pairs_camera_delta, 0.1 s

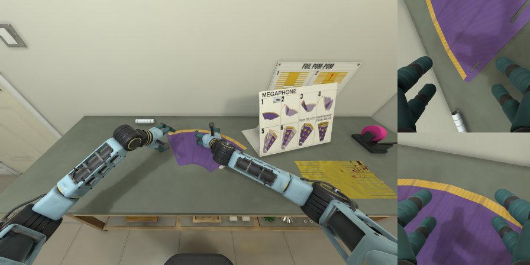R 36 5 680, -25 -32 91, 96 -22 18, 69, tips 19 -43 131, 19 42 131, -19 43 131, -19 -43 131. L -152 26 638, 35 4 94, -37 92 10, 70, tips 19 43 131, 19 -43 131, -19 -43 131, -19 43 131. Base. Head 0 43. Camera 524, 0 -73 -68

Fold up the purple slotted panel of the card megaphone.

R: position x=+1 y=+12 z=+11 grip=+1 thumb thumb_x=+0 thumb_y=+0 thumb_z=+0 index index_x=+0 index_y=+0 index_z=+0 middle middle_x=+0 middle_y=+0 middle_z=+1 ring ring_x=+0 ring_y=+0 ring_z=+0 | L: position x=+5 y=+9 z=+11 rotation rx=+0.2 ry=+0.2 rz=+0.2 thumb thumb_x=+0 thumb_y=+0 thumb_z=-1 index index_x=+0 index_y=+0 index_z=-1 middle middle_x=+0 middle_y=+0 middle_z=-1 ring ring_x=+0 ring_y=+0 ring_z=-1 | base forward=+0 left=+0 turn_left=+0.0
